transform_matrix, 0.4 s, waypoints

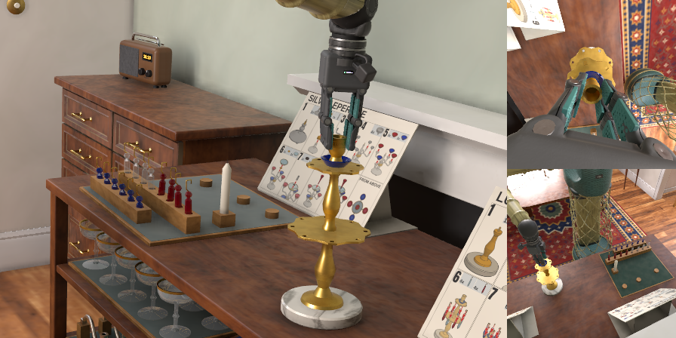R 742 -558 335, 0 0 -100, -92 40 0, 26. Base. Camera -111 -1728 657, 49 83 -26, 87 -49 7
matrix: -0.398 -0.917 -0.001 0.742 -0.917 0.398 0.002 -0.558 -0.002 0.002 -1.000 0.335; gripper: 0.026
base: 0.000 0.000 0.000

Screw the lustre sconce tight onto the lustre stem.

matrix: -0.411 -0.911 -0.002 0.742 -0.911 0.411 0.003 -0.558 -0.002 0.003 -1.000 0.335; gripper: 0.000
